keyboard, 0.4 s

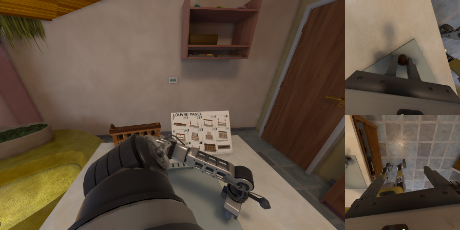R 337 176 -209, 0 100 0, 32 0 -95, 110. L 234 564 262, 0 100 0, -63 0 -78, 24. Base. Head 71 25. Camera 588, 0 42 91, 100 0 0

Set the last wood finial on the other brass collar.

L> a4 r29 w6 q1 x6
